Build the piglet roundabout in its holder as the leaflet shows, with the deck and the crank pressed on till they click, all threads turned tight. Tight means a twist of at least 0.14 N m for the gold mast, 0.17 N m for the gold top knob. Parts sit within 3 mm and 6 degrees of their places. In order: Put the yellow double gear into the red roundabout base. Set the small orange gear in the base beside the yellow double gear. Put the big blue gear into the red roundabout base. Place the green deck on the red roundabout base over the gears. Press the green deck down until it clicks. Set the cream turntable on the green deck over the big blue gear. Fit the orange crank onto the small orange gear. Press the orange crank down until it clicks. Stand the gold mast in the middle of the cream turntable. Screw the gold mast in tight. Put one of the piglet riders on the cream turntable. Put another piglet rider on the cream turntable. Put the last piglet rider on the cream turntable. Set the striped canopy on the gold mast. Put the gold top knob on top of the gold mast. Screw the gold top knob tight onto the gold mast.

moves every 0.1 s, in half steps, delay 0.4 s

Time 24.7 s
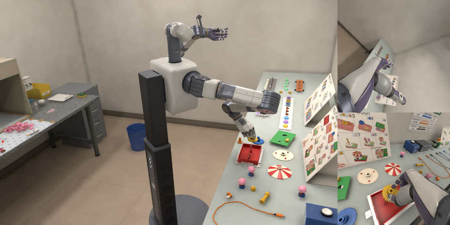C525 R605717614538592512527501404008t515530624i515562625m507545563r490543556l478541551e610641567 L590581740599497487487464408096t515512623i521394624m504394625r487393622l472396602e505623777

R499520497t501508498i501492498
Rt500504499i500494499m500500501r500499501
R500502500m500500502r500499502l500500501
Ri501494498m500499503l500499502
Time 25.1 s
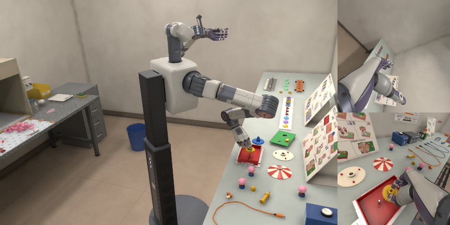C525 R601729609540592505512500401008t515531624i516563625m507545563r490543556l478541551e610647570 L590582740599497487487464408096t515512623i521394624m504394625r487393622l472396602e505623777

Rt500505499r500499502
R500502500
hold
hold
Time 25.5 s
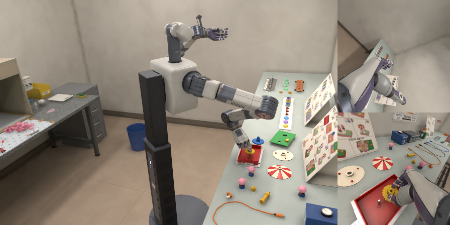C525 R601731609540592504511500401009t515530625i515563626m507544565r490542558l478541552e609649571 L590582740599497487487464408096t515512623i521394624m504394625r487393622l472396602e505623777

hold
R499504497504500502500
R498510495505500503500
R498514495
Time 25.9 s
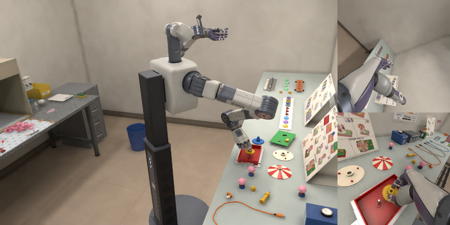C525 R601731609540592504511500401009t515529625i515563625m507544566r490541559l478540553e609649571 L590582740599497487487464408096t515512623i521394624m504394625r487393622l472396602e505623777

R499514497503500499500
R500516500
R500518500t501507498m500500501l501500501
R500524500
R500524500
